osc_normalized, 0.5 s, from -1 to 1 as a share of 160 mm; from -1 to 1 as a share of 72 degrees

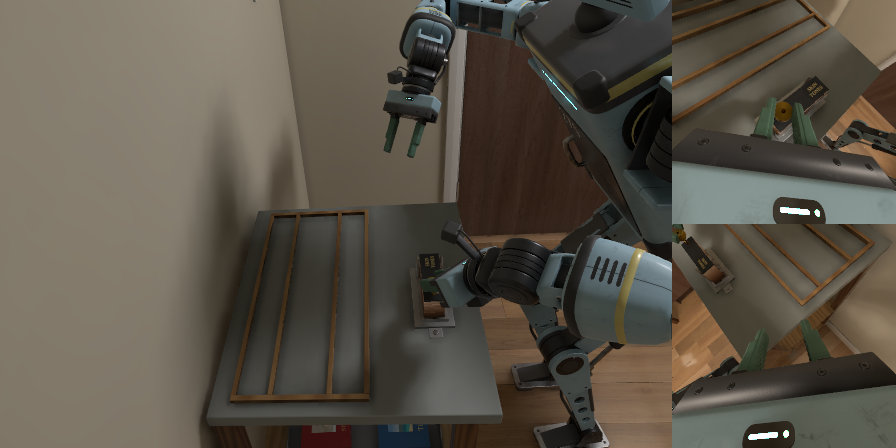R 460 -96 128, 37 54 -75, 82 -58 -2, 46. L 458 276 90, 42 -64 -65, -84 -55 0, 23. Base. Camera 607 932 754, 1 -78 -62, -99 6 -9

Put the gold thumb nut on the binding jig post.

[0.000, 0.000, 0.000, 0.000, 0.000, 0.000, 0.17, -0.004, 0.004, -0.073, 0.000, 0.000, 0.000, 1.00, 0.000, 0.000, 0.000]
